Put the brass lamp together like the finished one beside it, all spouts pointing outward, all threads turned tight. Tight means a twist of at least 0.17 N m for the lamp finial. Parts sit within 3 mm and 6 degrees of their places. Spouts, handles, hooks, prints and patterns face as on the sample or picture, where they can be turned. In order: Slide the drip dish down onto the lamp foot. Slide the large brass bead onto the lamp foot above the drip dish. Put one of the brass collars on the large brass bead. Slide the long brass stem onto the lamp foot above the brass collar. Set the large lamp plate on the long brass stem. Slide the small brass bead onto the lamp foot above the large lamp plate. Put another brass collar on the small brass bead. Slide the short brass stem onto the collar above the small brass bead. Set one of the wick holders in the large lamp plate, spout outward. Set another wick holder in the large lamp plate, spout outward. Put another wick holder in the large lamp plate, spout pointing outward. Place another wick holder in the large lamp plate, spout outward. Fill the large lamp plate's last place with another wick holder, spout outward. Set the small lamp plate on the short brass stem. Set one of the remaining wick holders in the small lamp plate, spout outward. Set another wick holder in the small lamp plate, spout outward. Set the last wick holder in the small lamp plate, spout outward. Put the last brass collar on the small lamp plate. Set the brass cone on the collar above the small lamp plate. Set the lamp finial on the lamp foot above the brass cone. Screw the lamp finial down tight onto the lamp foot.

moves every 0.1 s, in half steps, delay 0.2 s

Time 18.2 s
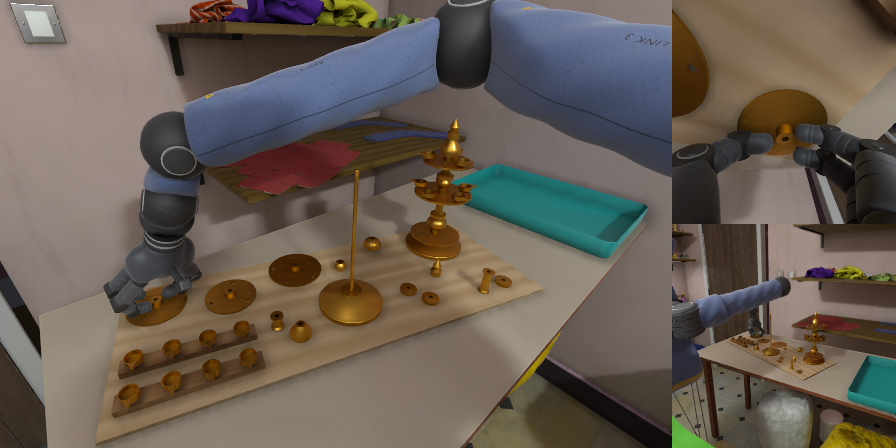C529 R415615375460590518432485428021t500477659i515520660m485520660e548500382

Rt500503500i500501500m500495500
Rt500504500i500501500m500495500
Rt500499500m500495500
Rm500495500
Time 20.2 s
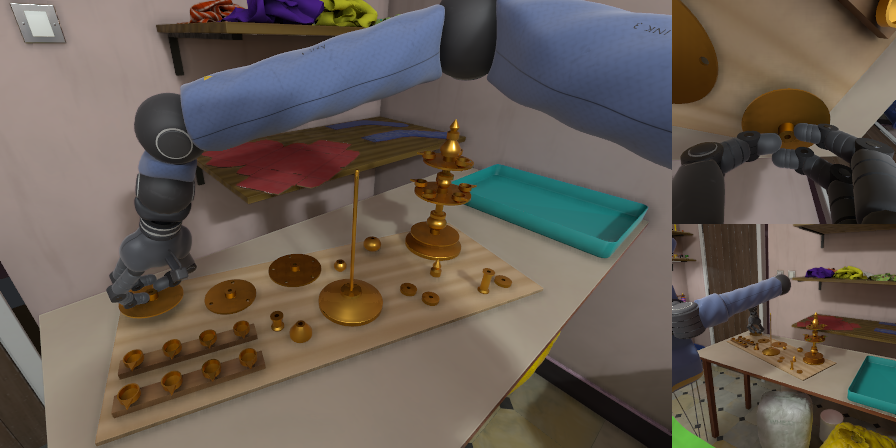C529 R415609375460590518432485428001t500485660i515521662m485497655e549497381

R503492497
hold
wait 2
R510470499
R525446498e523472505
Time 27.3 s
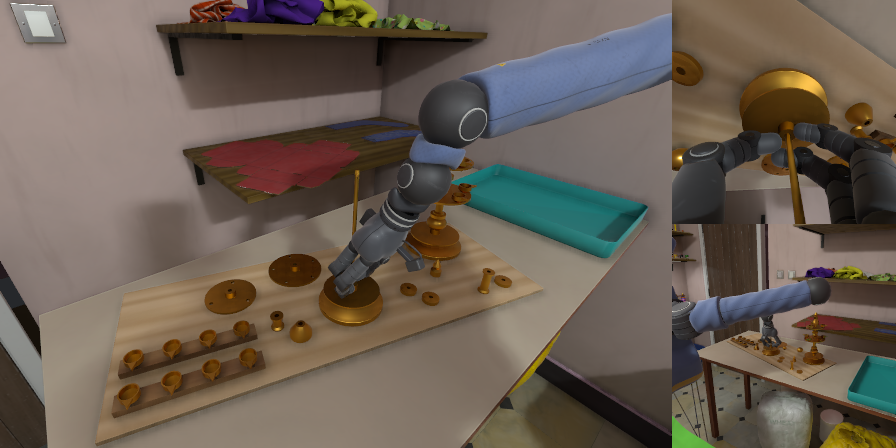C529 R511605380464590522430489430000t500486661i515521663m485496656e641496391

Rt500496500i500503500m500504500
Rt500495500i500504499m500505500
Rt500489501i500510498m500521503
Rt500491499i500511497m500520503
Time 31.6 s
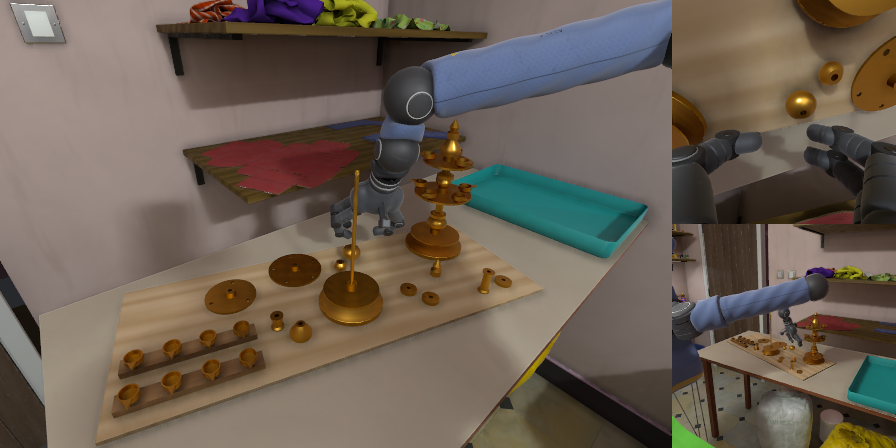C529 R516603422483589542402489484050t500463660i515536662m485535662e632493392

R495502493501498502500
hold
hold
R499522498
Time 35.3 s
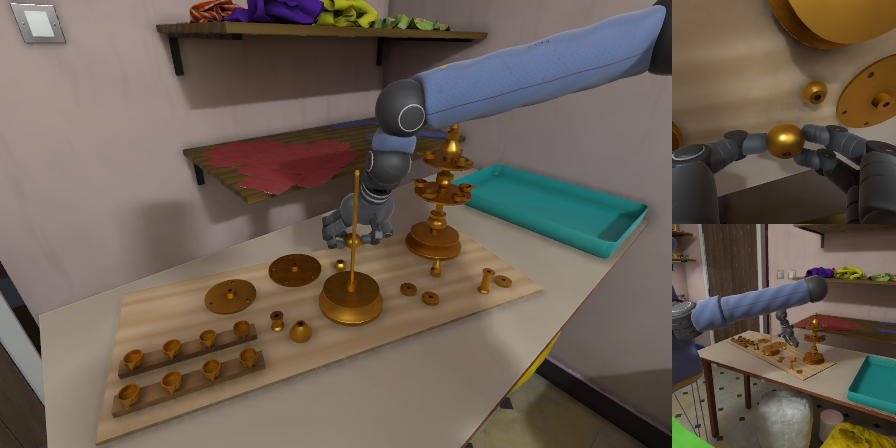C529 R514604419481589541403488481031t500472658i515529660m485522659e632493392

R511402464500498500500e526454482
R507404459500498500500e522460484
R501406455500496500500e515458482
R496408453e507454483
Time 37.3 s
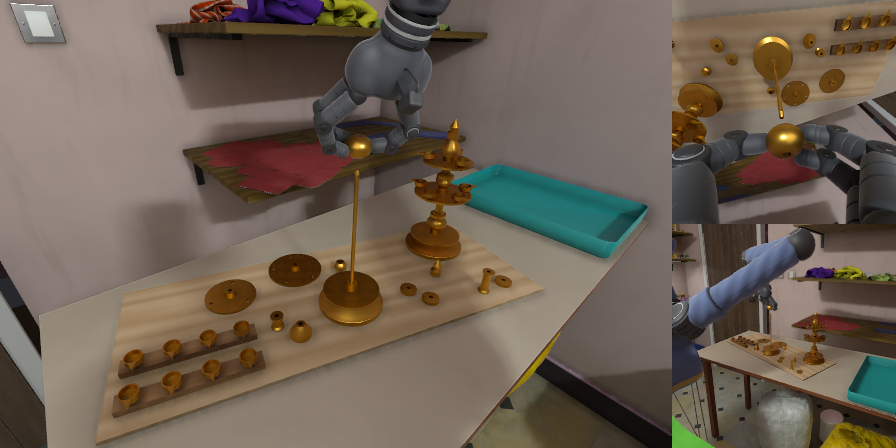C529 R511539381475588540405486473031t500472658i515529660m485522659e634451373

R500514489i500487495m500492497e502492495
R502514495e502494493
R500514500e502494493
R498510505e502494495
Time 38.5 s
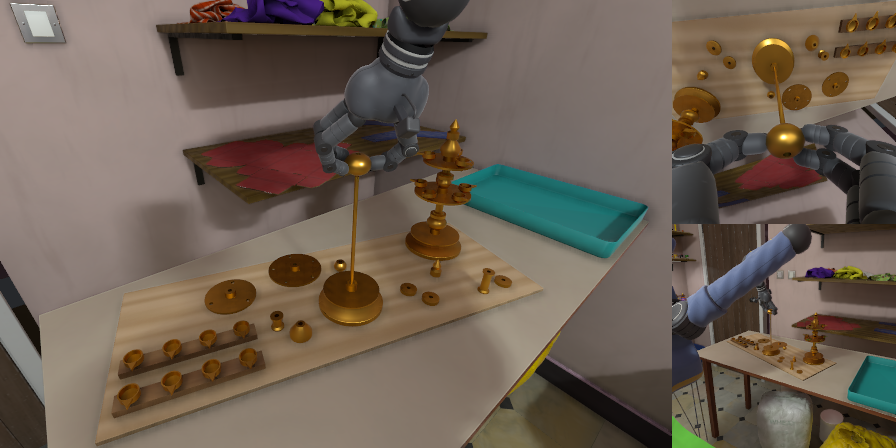C529 R511546380475588540405486473031t500472658i515529660m485522659e633444369

hold
R499516496
R499538498
R499558498
R499568498e483532523
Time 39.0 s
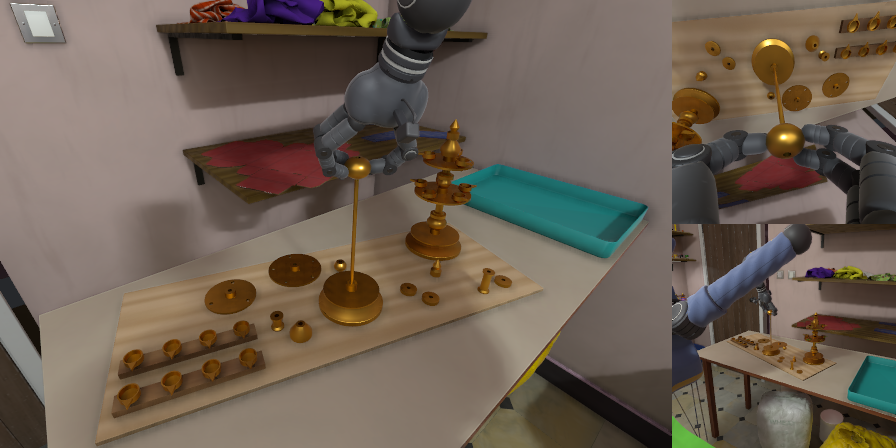C529 R511550380476588540405486473031t500472658i515529660m485522659e632446371

R499572496e481532524
R501570496e484540527
R501572497e485546529
R499572498e482544528
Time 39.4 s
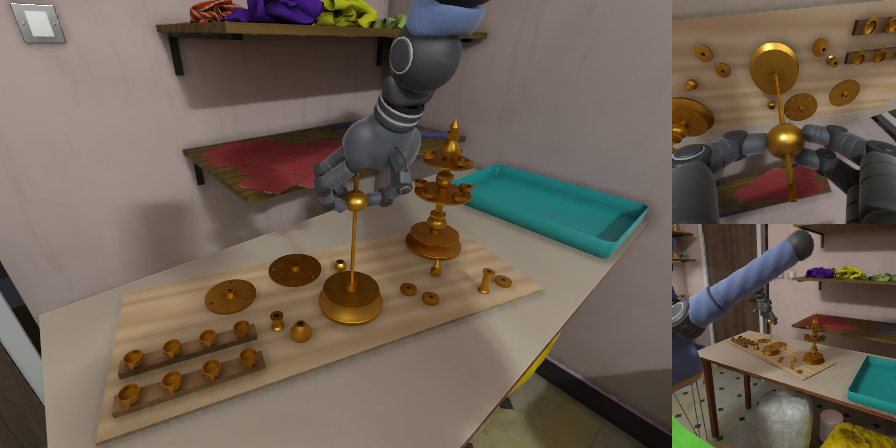C529 R511569381476588540405486473031t500472658i515529660m485522659e627453376

R501570496e482544526
R501572496e482546526
R499572496e482550526
R499568496e482550526
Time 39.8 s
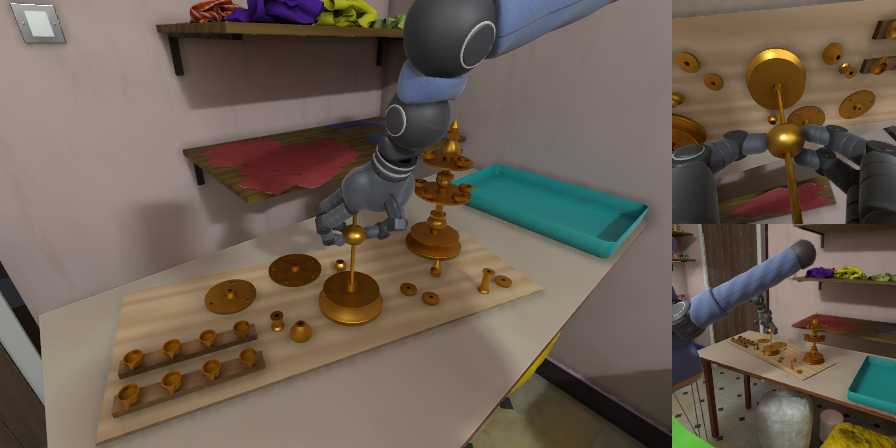C529 R511584381476588540405486473031t500472658i515529660m485522659e622461382

R501562496e485546522
R501554496e490542519
R501540497e494534513
R501526497
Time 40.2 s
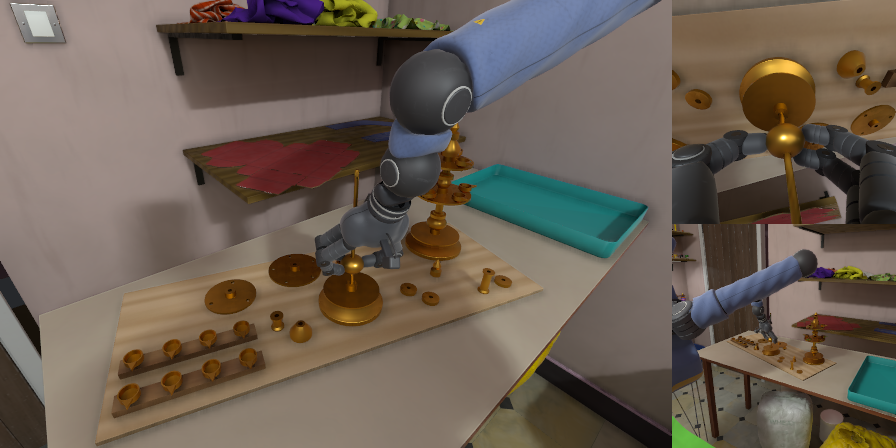C529 R511598380476588540405486473031t500472658i515529660m485522659e617470386

R501510496
R499500496
hold
hold
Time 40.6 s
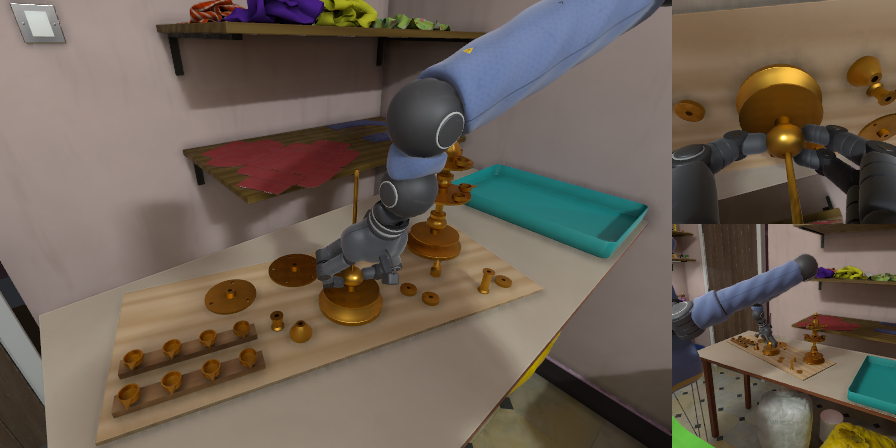C529 R511603380476588540405486473031t500472658i515529660m485522659e616473387

Rt500510496i500490496m500494498
Rt500503499i500496499m500498500
Rt500499500i500501500m500501500
Rt500498500i500502500m500502500
Rt500497500i500503500m500503500
R499498498t500496500i500504500m500504500
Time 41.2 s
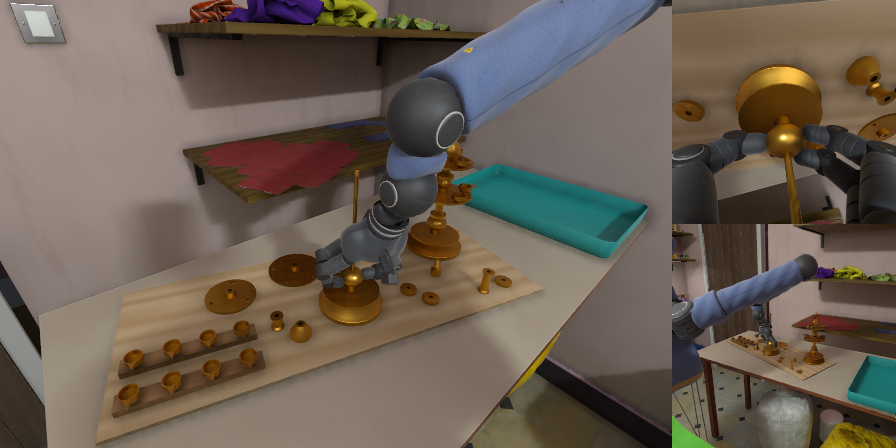C529 R511602380476588540405486473034t500470659i515530660m485523660e616473387

Rt500492502i500507505m500512501
Rt500494502i500504503m500510502
Rt500497501i500501500
Ri500499498m500503501
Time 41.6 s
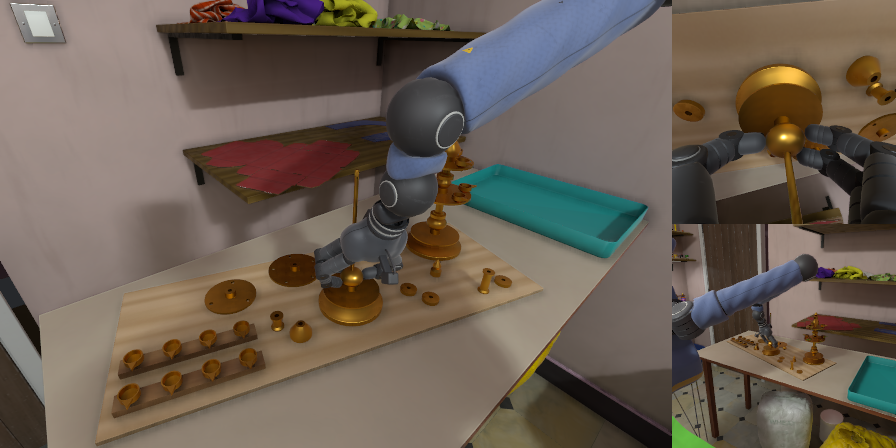C529 R511603381476588540405486473047t500464660i515536663m485531660e616473387

hold
hold
R503484490t500502499i500499500m500499500
R504472482t500509497i500493498m500493498
R511462473500494500500t500502499i500498499m500498499
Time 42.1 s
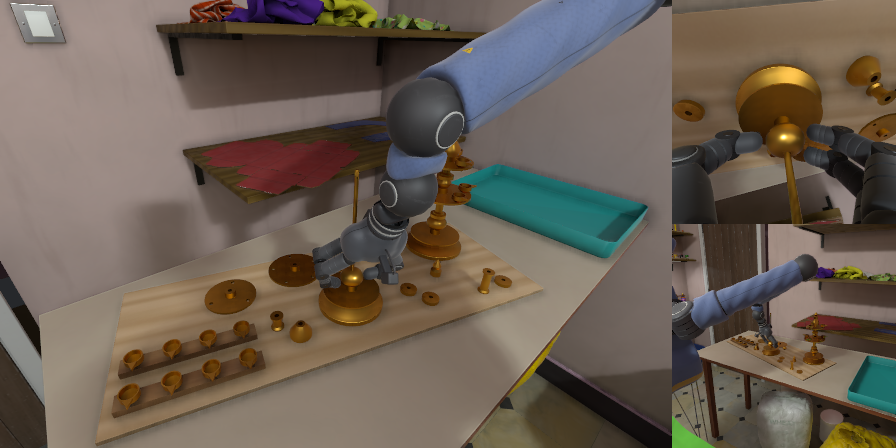C529 R511602380476588540405486473050t500463660i515536662m485535662e616472387

R522462467499484498500t500508497i500493498m500493498e549482489
R541478477499470498500t500499500i500500499m500500499e589494487
R554496491499460498500e631526492
R563506503499456496500m500502500
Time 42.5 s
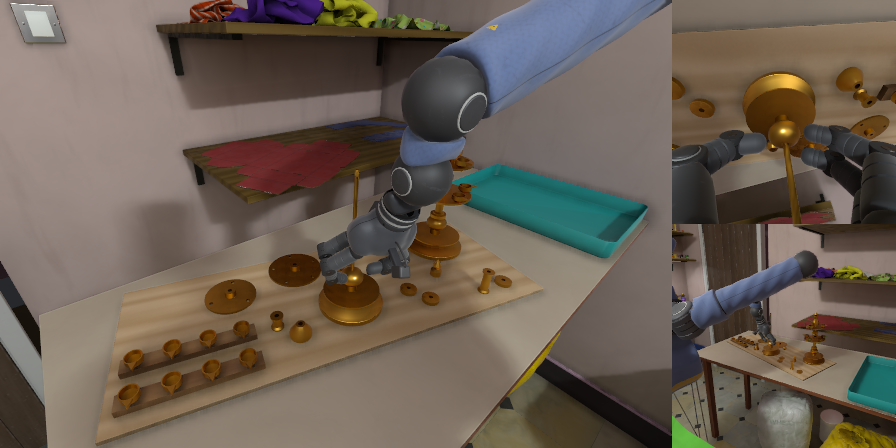C529 R515595375473589538407486465038t500470658i515531660m485530660e626468384

R559512522499456496500
R551516535499454496500
R548516540499454496500e629570475
R555516546501452496500e625564468
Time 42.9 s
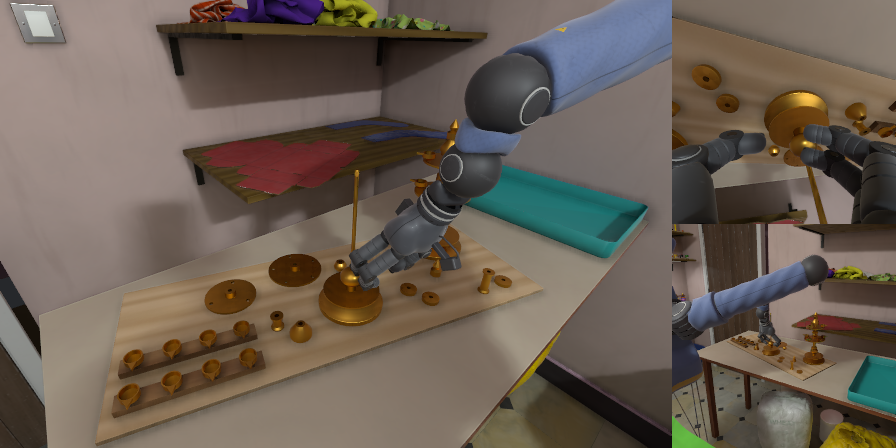C529 R528598377464590526424488437042t500468658i515532660m485531660e657481382

R560518549501452497500e613576466
R546530534499468498500e580580480
R526538518502484499500e540568494
R506526506502494499500e517540500
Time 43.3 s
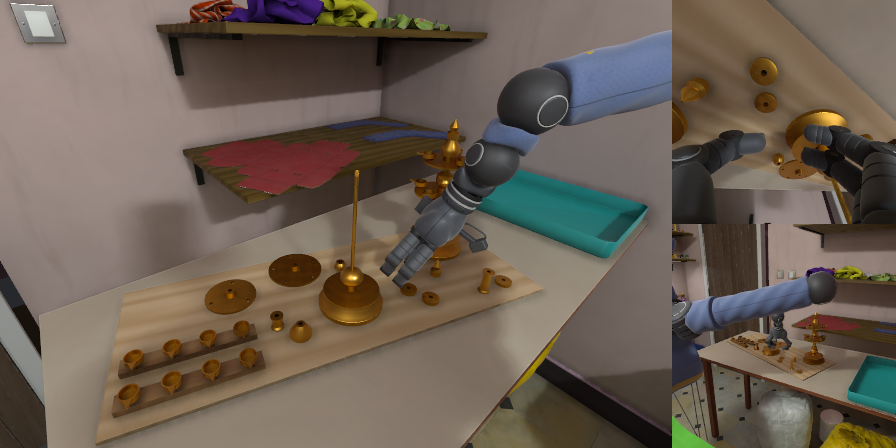C529 R540602387459591512450489414042t500467658i515532660m485531660e679496376

R500506500
hold
hold
R501518496e501524502
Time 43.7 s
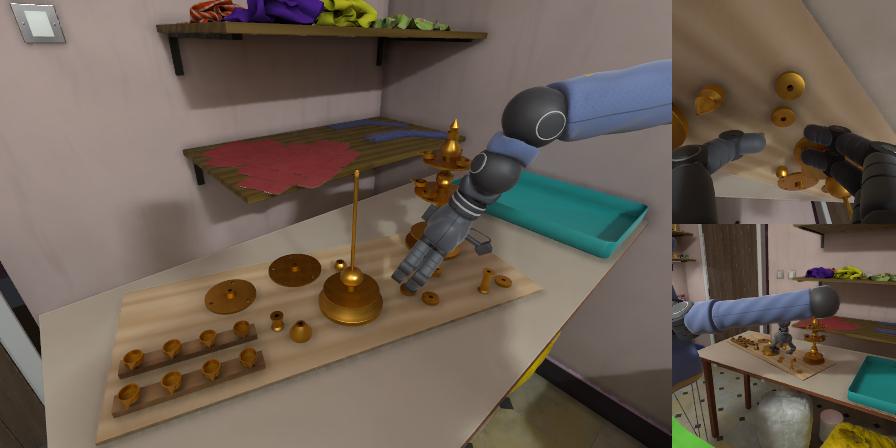C529 R542607389459591511453489412042t500467658i515532660m485531660e681501376

R501536496e504542505
R501538497e506540504
R499524498e501518502
R499512496e500508500
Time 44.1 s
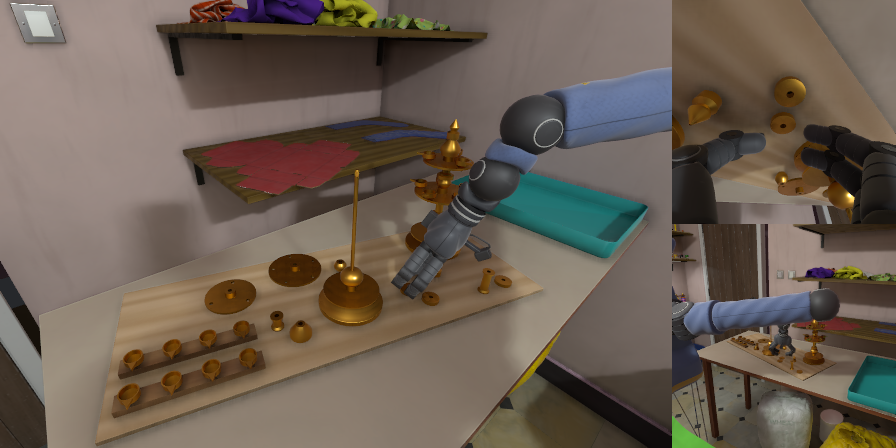C529 R542613389459591511453490412042t500467658i515532660m485531660e681506377

Re506508498
hold
hold
Rt500505500i500496500m500496500
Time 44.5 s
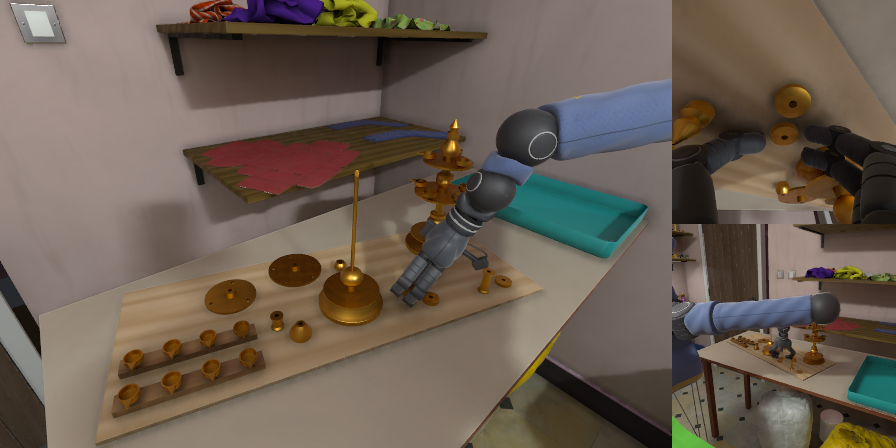C529 R542615388459591511453490412042t500467658i515532660m485531660e680507377

Rt500506500i500495500m500495500
R499496498
Rt500503500i500495500m500495500
Rt500502500i500495500m500495500
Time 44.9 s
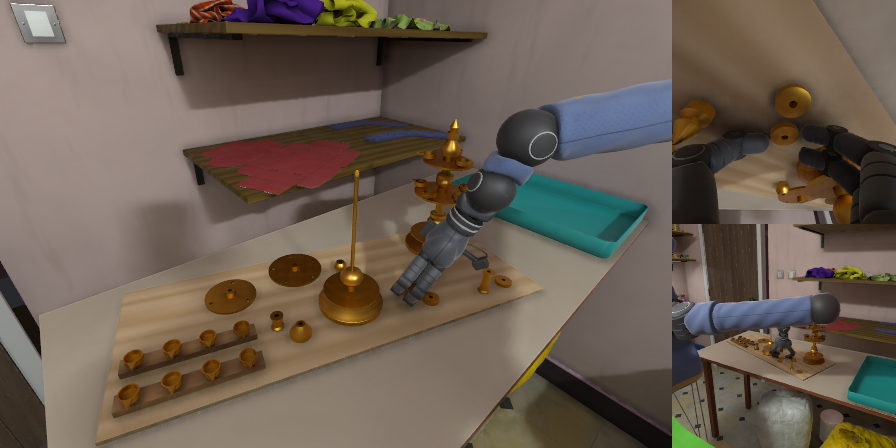C529 R542615389459591511453490412032t500473658i515528660m485527660e680507377

Ri500495500m500495500
Rt500502500i500495500m500495500
Rt500503500i500495500m500495500
Rt500499500i500500501m500495500
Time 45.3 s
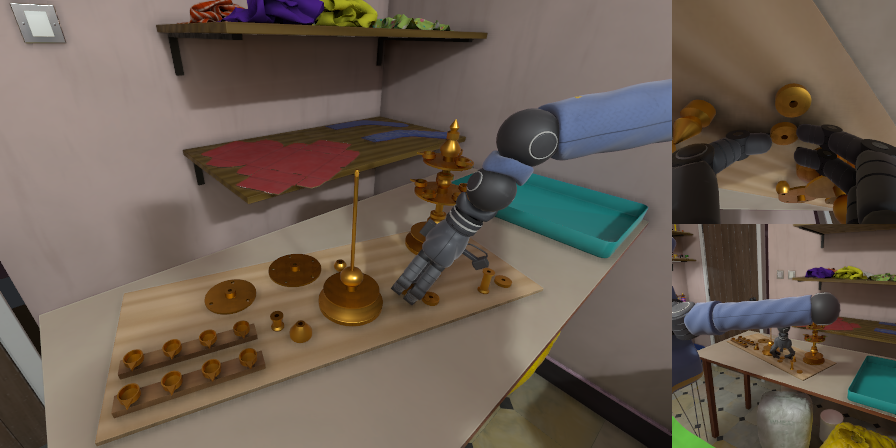C529 R542615389459591511453490412025t500474659i515522660m485522660e680507377

Rm500495501
Ri500500499m500495500
Rm500495500
Rm500495500
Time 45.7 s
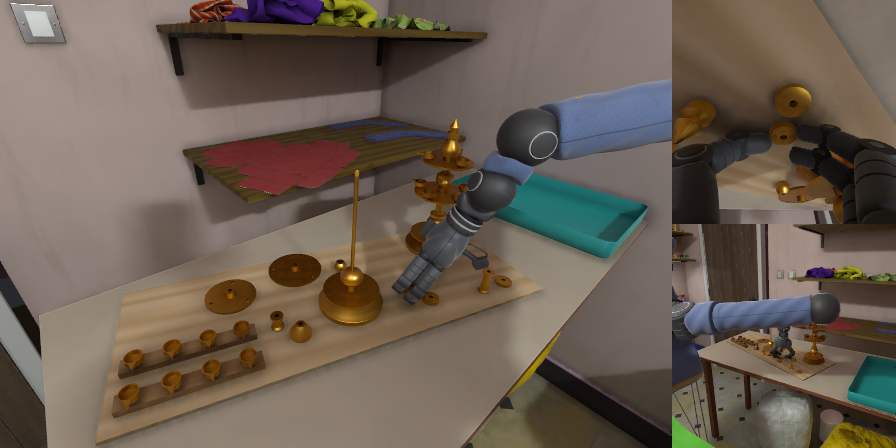C529 R542615389459591511453490412023t500474659i515522661m485516660e680507377

Rm500495500
Rm500495500
Rt500502500m500498500
Rt500506499i500497500m500499499
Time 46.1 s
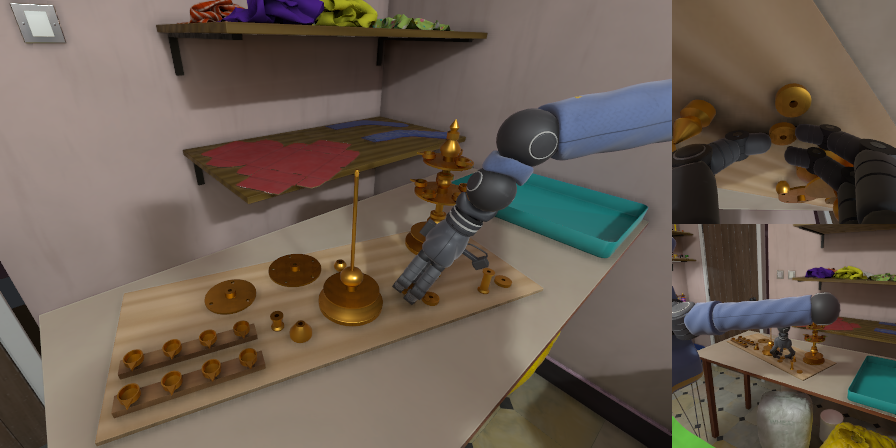C529 R542615389459591511453490412020t500474659i515522660m485510660e680507377

Rt500506500m500497500
Rt500503500i500499500m500499500
Rt500504498i500496498m500497499
Rt500507496i500493496m500496497
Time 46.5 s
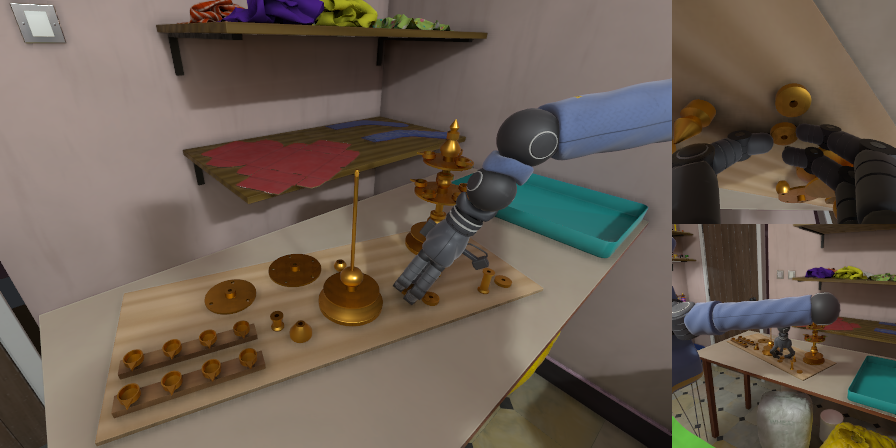C529 R542615389459591511453490412017t500476659i515523661m485508660e680507377

Rt500508496i500492496
R499496498t500509496i500490496m500496498
R499486498
R499476496
R499470496i500488495m500499500
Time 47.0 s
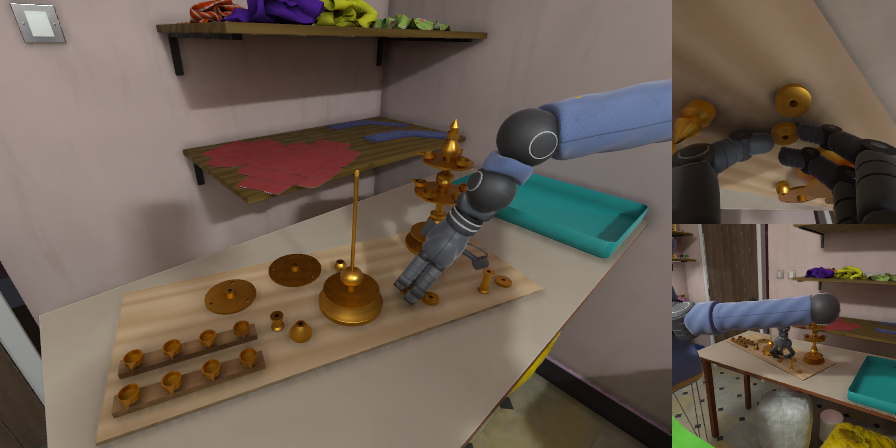C529 R542615389459591511453489412014t500478659i515524661m485503657e681507377

R499470498
R499480498
hold
hold
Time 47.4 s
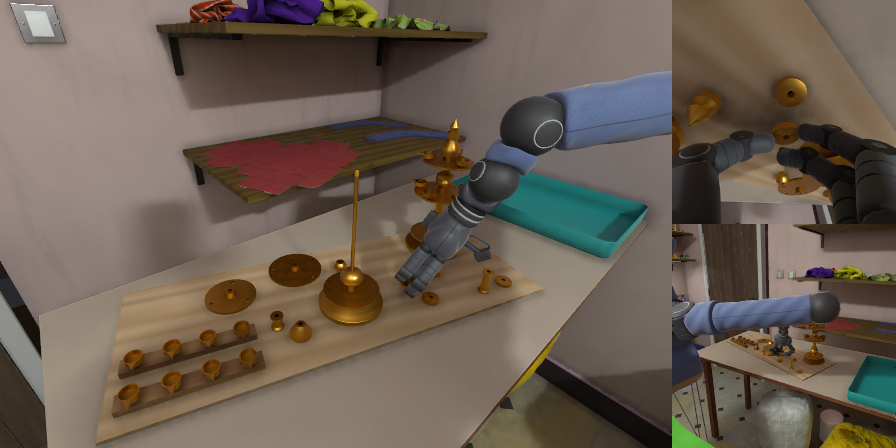C529 R542609389459591511453490412013t500478659i515524662m485502657e681505376

hold
R499468496500498500500
R494438494500494500500
R481416490500488500500e496466495
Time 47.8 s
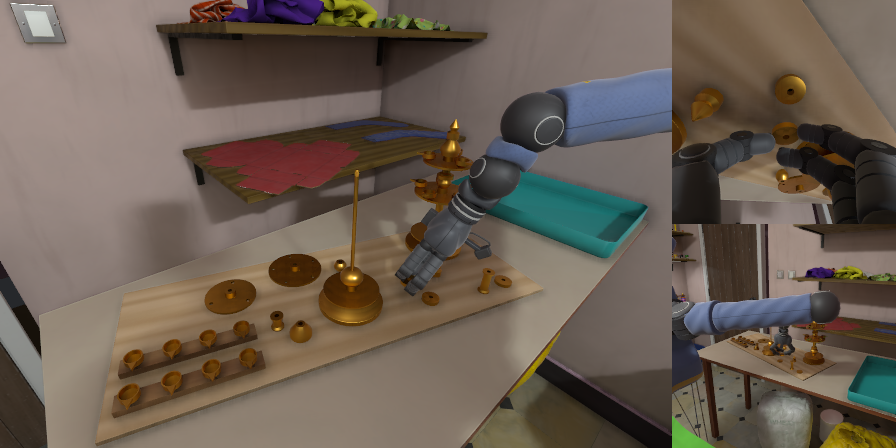C529 R542607389459591511454489412013t500478659i515524662m485502657e682505376

R470404487499482498500e483452500
R462396488501476497500e475450502
R457396488500474500500e475456502
R457396486500472500500e469452503
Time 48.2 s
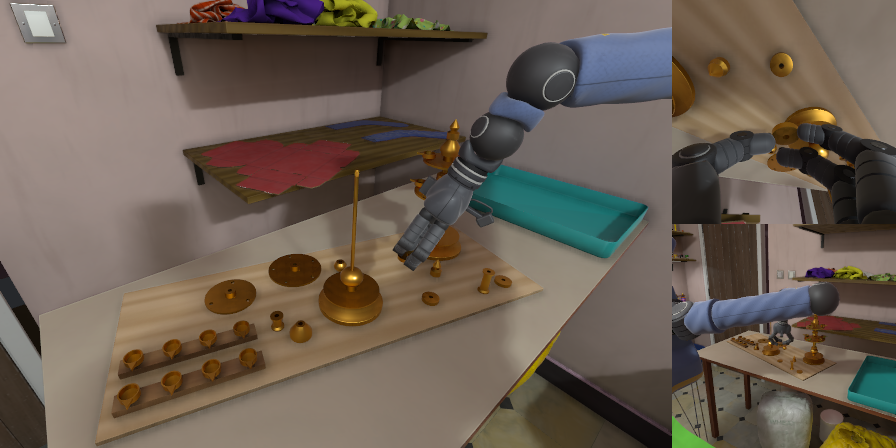C529 R536587387458591506465490407013t500478659i515524662m485502657e678495376

R459396485500472500500e469454503
R462396484500472500500e466452499
R464396483500472500500e470452498
R462394484500472500500e465450498
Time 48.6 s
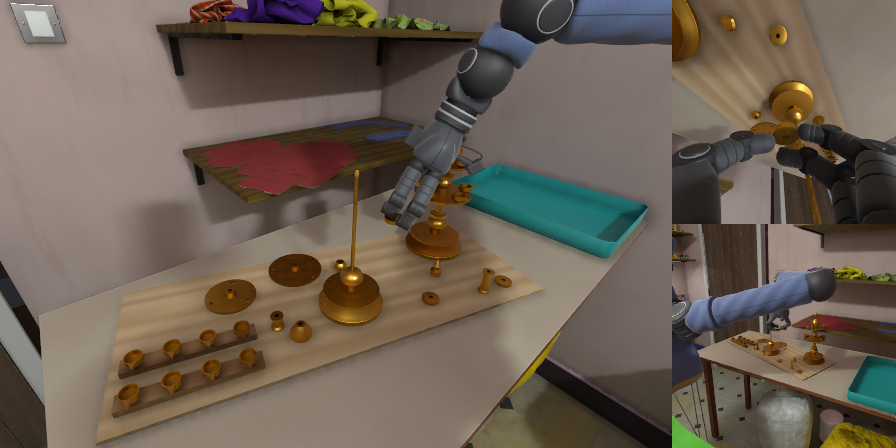C529 R527565384458591497486490402013t500478659i515524662m485502657e671483376

R460398484500476500500e459450498
R454406484500480500500e455452499
R452418485500484500500e451456500
R457452486499490498500t500507497i500488494e456468503
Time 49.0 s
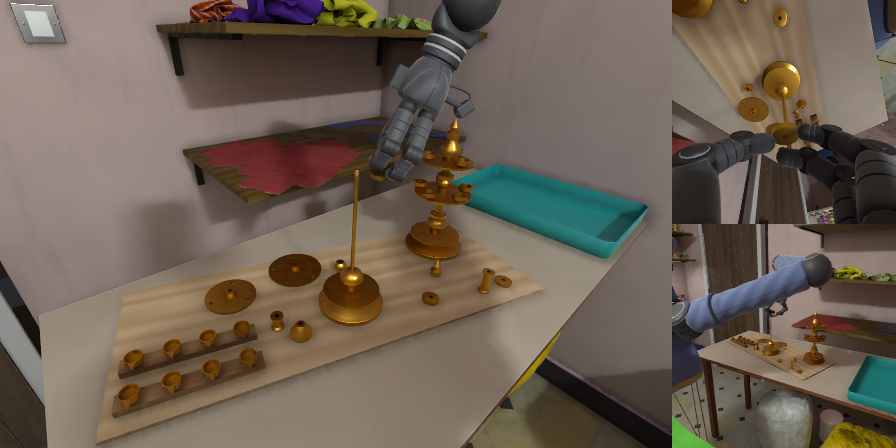C529 R519543381459591489504490401013t500478659i515524662m485502657e662471376

R464484489500496500500
R479500495
R494500496
hold
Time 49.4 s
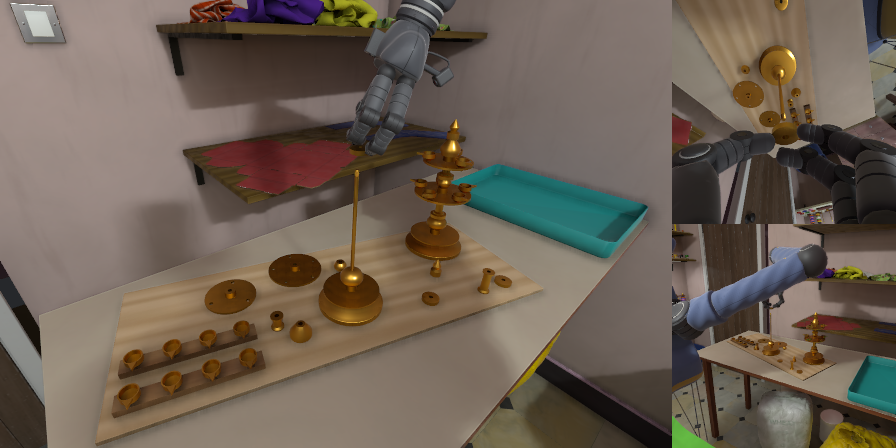C529 R511538379460591487509490401013t500478660i515524661m485502657e654466376

hold
hold
hold
hold
hold
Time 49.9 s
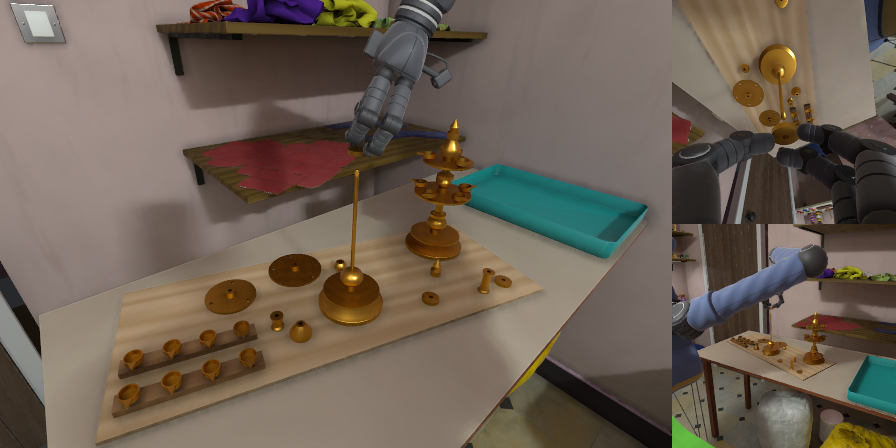C529 R511538379460591487509490401013t500478660i515524661m485502657e654466376

R499496496
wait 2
R499498498
R501504497
R504514499
R506520498
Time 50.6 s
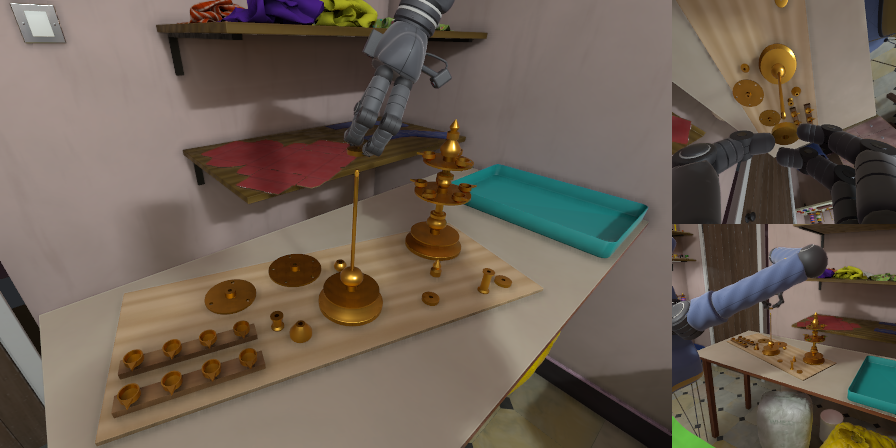C529 R511538379460591487509490401013t500478660i515524661m485502657e654467377

R503522497
R499520496
R492514496
R492508494
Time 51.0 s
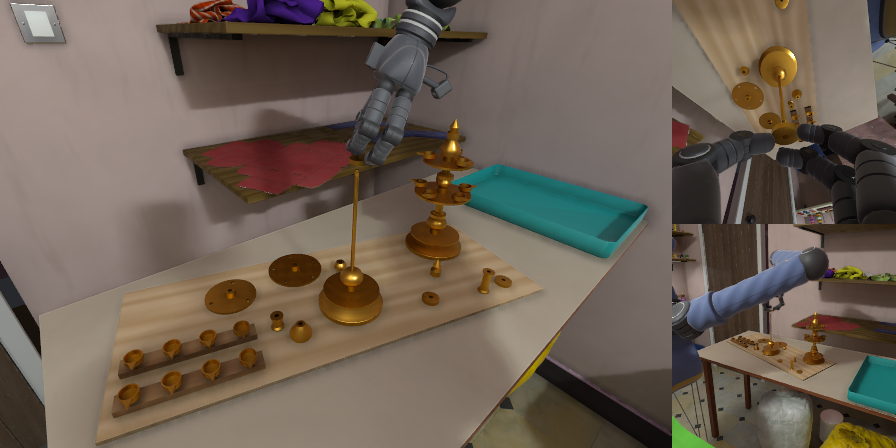C529 R512543379460591487509490401013t500478660i515524661m485502657e655470378

R496504495
R501502496
R501502497
R499504498
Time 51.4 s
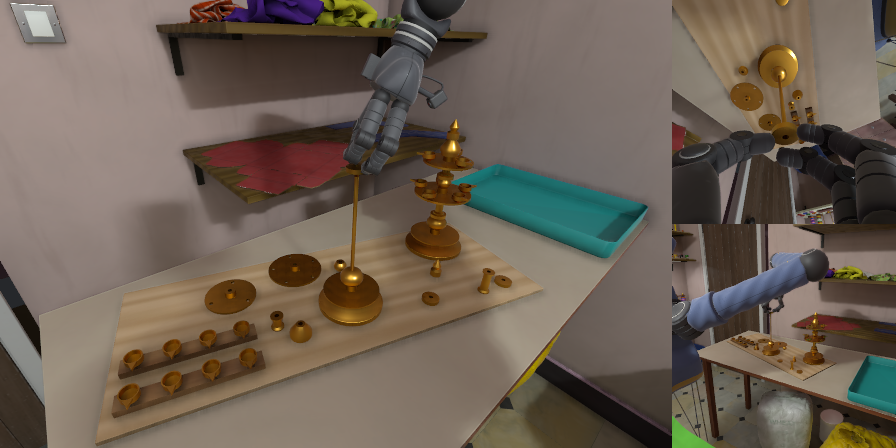C529 R511545379460591487509490401013t500478660i515524661m485502657e654470378

R499508496
R499506496
hold
hold
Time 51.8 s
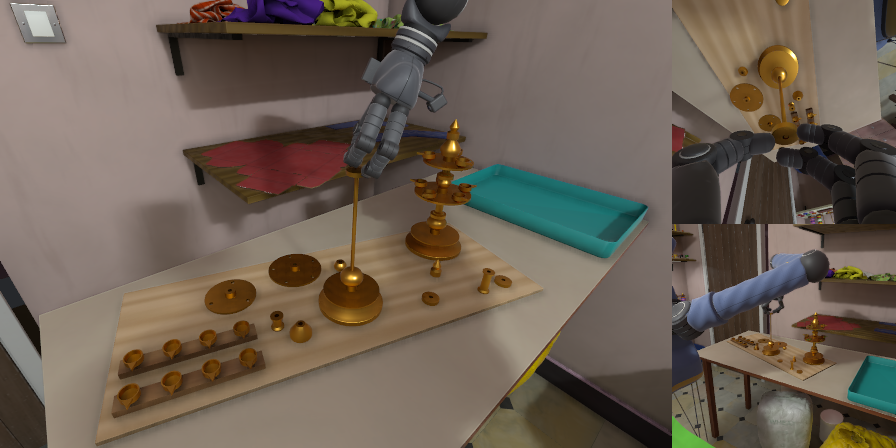C529 R511547379460591487509490401013t500478660i515524661m485502657e654471379

hold
hold
R499516496e503506501
R499538498e504514505
R501556497
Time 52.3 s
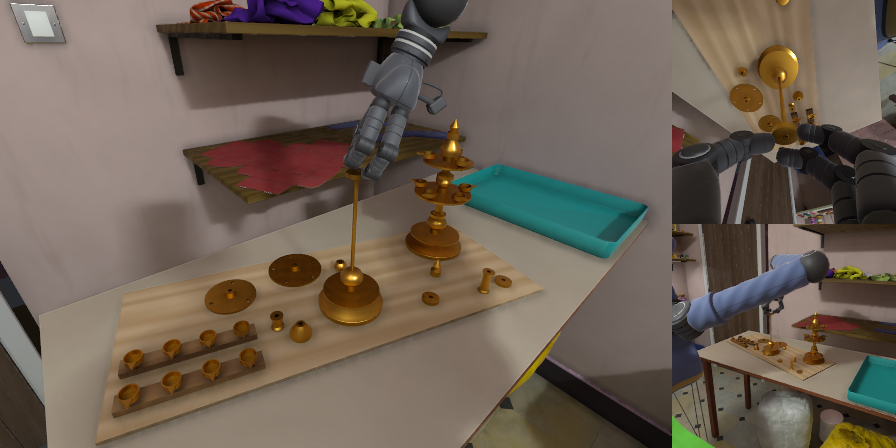C529 R511549379460591487509490401013t500478660i515524661m485502657e654471379

R501566497
R501572497
R499572498e501536515
R499574496i500487493e500534513
